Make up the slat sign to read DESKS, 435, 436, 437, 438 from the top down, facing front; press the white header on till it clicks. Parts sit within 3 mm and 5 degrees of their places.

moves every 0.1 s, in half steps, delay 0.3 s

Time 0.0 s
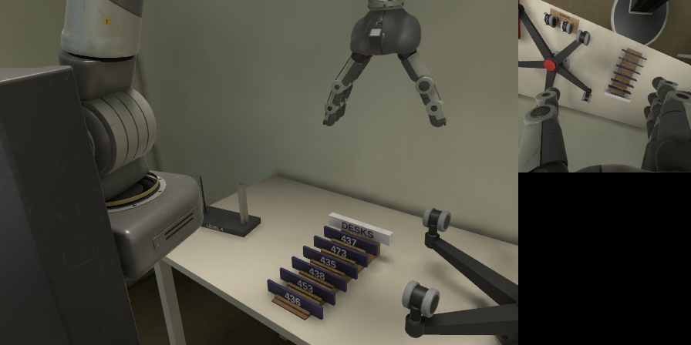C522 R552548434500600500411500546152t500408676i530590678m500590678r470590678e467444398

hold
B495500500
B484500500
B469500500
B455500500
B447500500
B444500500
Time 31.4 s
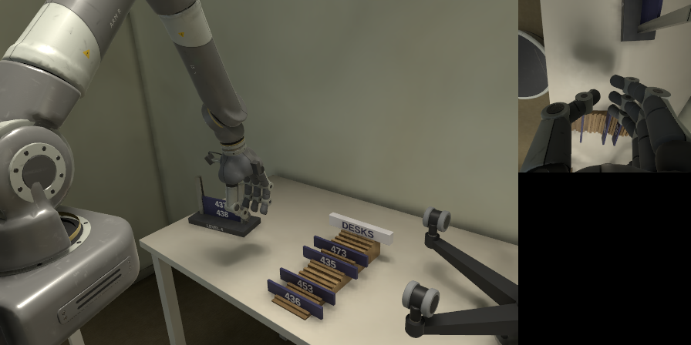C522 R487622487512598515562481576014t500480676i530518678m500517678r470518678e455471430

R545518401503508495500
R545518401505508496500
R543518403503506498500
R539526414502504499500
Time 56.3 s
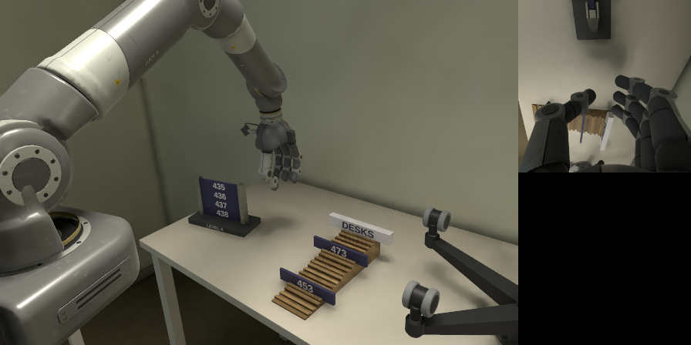C522 R508613520506599508560490579030t500472676i530526678m500525678r470525678e471492438

R589504451498508501500
R586506451498508501500
R587506449500508500500
R583510450500506500500
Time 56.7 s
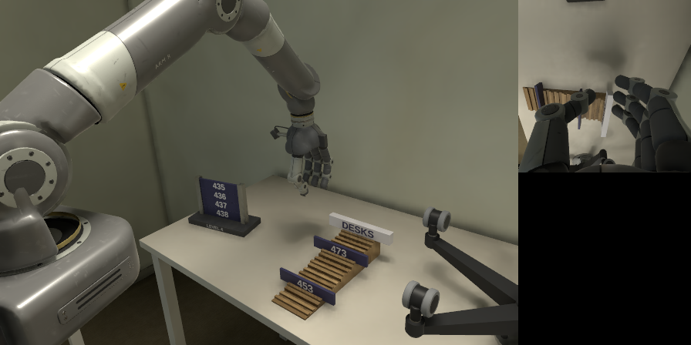C522 R530615508506600507565491575030t500472676i530526678m500525678r470525678e481496431

R571520457499504498500
R555530470499504498500
R534538481
R517538489
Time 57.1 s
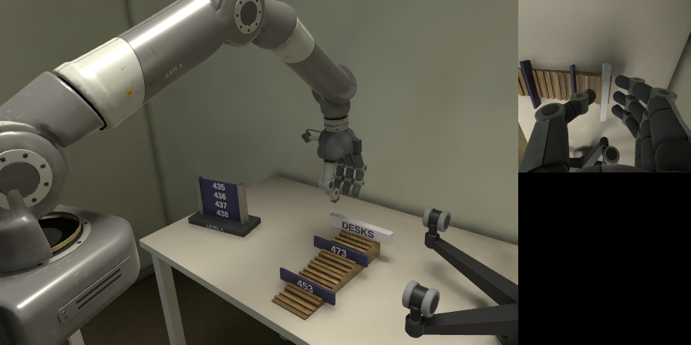C522 R547616498506600506568491572030t500472676i530526678m500525678r470525678e488500427

R508530497
R503520500
R500510500
R499504498
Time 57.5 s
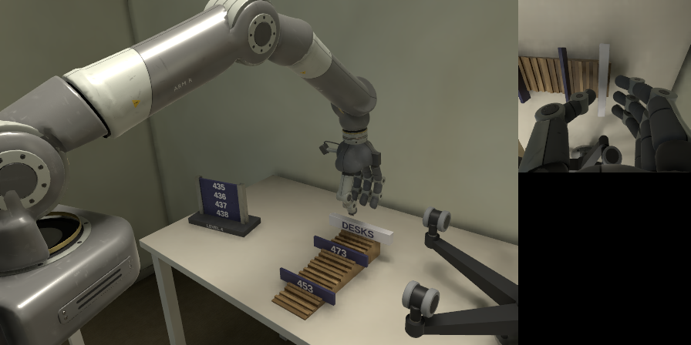C522 R555625493506600506570492571030t500472676i530526678m500526678r470525678e492508426

hold
R500500500
hold
hold
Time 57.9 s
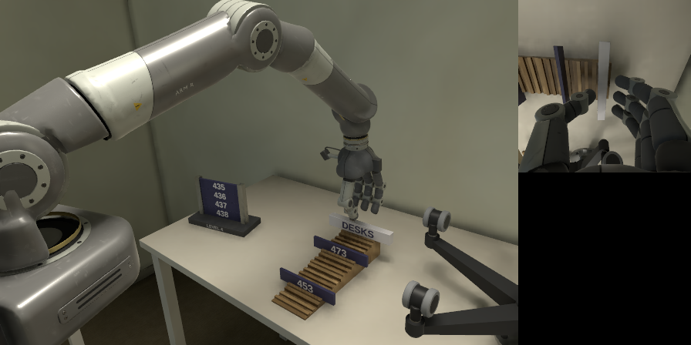C522 R556627493506600506570491571030t500472676i530526678m500526678r470525678e493509426

hold
R500510500501498502500
R502522499
R502532499
R501534502
R498532501
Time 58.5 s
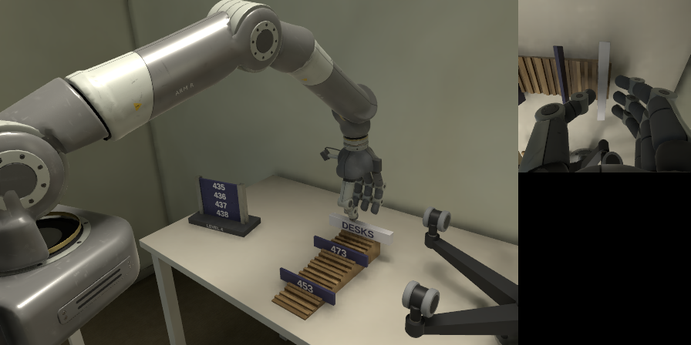C522 R555627494506600506569491572030t500472676i530526678m500526678r470525678e493510426

R500526500
R499520498
R500514500
R500506500
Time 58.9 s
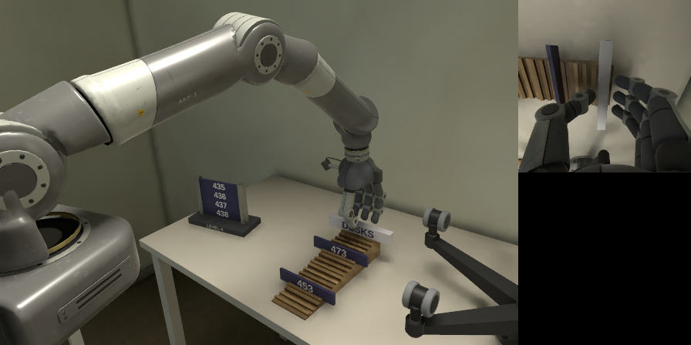C522 R556634494506600506569492572030t500472676i530526678m500526678r470525678e494515427

hold
hold
Rt500504500i500496500m500495500r500495500
Rt500505500m500494500
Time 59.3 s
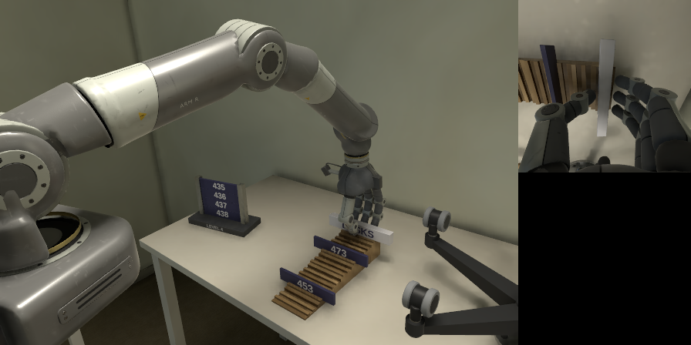C522 R556638493506600506569492572030t500472676i530526678m500526678r470525678e494517428

Rt500505500i500496500r500495500
Rt500505500i500496500m500494500r500495500
Rt500505500i500496500m500494500r500495500
Rt500505500i500496500m500494500r500495500
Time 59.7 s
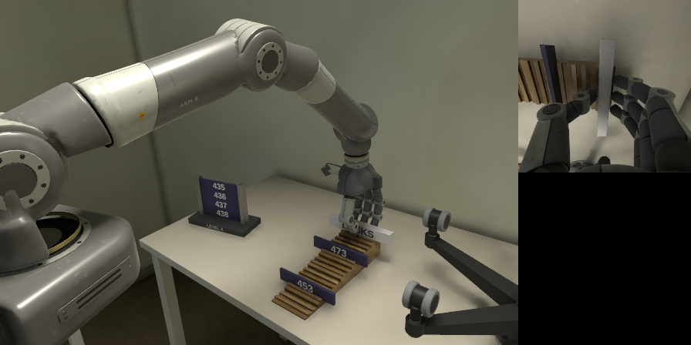C522 R556638493506600506569491572021t500476676i530522678m500521678r470521678e494517427

Rt500499500i500496500m500500499r500498500
Rt500502499i500501500m500497499
Rt500516493i500493497m500490496r500492496
Rt500531485i500486494m500482493r500484493
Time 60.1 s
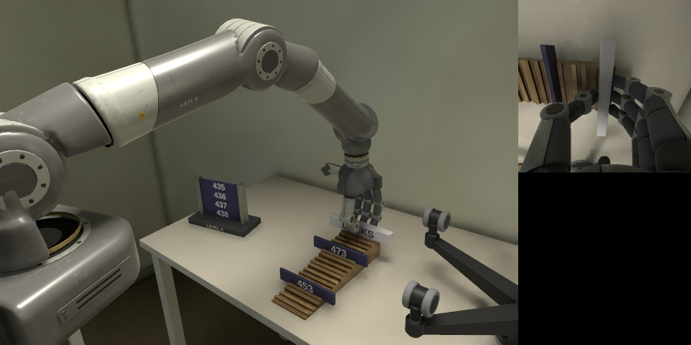C522 R556638493506600506569491572017t500478677i530519678m500518679r470518679e494517427

Rt500540477i500479491m500476490r500478490
Ri500480492r500479491
Rt500538478
hold
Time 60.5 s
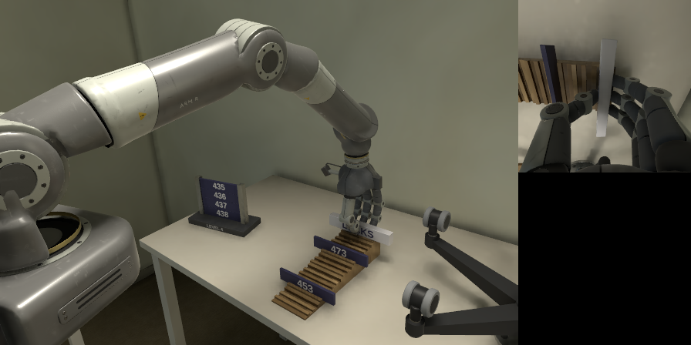C522 R556638493506600506569492572013t500480675i530518677m500517678r470516678e494517427

hold
R500490500
R500480500e503486490
R500466500
R500452500
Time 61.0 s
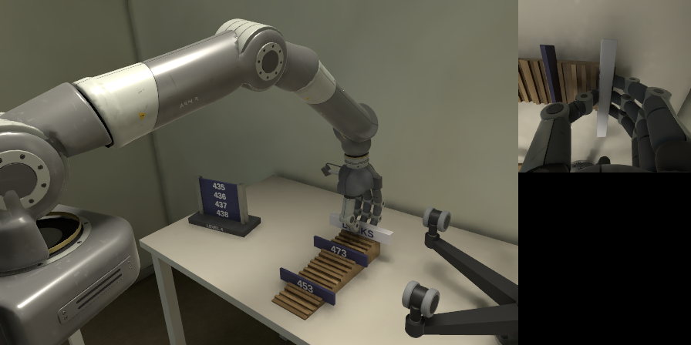C522 R556638493506600506569492572013t500481675i530518677m500517678r470516678e494517427

R498434501500498500500
R494418502500496500500
R482408509500494500500
R468408517500494500500
